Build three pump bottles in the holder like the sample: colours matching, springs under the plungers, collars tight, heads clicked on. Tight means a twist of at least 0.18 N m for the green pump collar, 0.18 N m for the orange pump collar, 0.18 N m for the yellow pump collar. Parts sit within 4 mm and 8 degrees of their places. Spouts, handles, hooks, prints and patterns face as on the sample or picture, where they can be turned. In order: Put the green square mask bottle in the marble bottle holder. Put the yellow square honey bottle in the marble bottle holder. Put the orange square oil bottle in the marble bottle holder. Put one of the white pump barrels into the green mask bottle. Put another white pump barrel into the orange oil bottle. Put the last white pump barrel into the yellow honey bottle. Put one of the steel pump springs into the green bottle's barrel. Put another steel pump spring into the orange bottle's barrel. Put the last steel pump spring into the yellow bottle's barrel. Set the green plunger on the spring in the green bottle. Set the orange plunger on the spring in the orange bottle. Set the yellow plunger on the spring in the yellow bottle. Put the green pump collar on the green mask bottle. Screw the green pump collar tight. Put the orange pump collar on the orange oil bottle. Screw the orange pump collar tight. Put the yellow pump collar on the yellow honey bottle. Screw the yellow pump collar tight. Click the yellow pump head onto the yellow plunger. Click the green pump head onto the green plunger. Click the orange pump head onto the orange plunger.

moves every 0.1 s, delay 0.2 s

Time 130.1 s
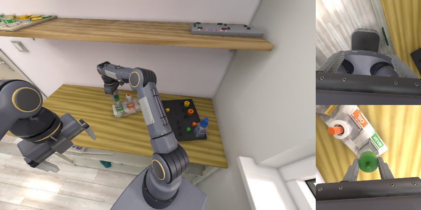C548 R426646399500600500473500404042e486572350 L437594284500600500559500581110e439533206 E446547

hold
hold
R500498498500495500500
R500498498500476500500
R501498499500457501500
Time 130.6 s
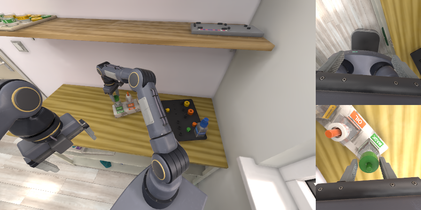C548 R427646399501600500474500404050e486572350 L437594284500600500559500581110e439533206 E446547

R500499499500447501500
R501499499500445500500e505507507
R500499498500443500500
R500499499500444500500
R500499498500443500500
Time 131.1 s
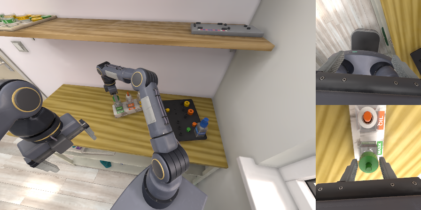C548 R427646399500600500569500428050e488575352 L437594284500600500559500581110e439533206 E446547

R500499498500444500500
R501499499500445500500e504508506
R501499499500445500500
R501499499500444500500
R500499498500444500500
